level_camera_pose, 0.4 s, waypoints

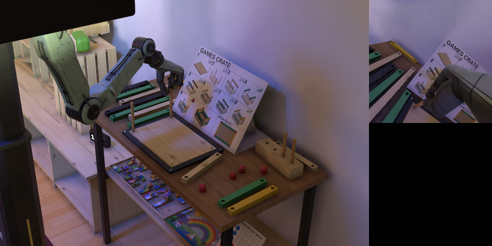R -58 1146 2134, 2 100 -2, 81 -1 59, 0, tips 21 40 147, 23 62 150, 8 53 84, -13 50 74. Base. Camera 1289, 0 52 85, 100 0 0
R486787783502600498581499559000t500500500i500500500m500500500r500500500 B500500500

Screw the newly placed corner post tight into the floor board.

R486787782502600499581499559000t485504500i512505501r500500499 B500500499
